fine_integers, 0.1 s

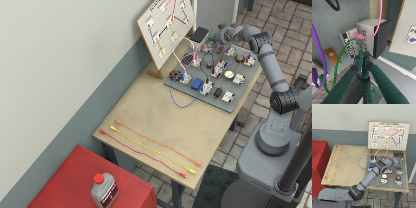R 629 -563 60, 66 -33 -68, 71 57 41, 9. Base. Camera 2 911 1653, 34 -46 -82, -85 -52 -6
62910,-56287,6002,11767,19985,672,936,0,0,0

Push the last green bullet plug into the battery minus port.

62816,-56253,4902,11798,20049,663,493,2,-5,-3
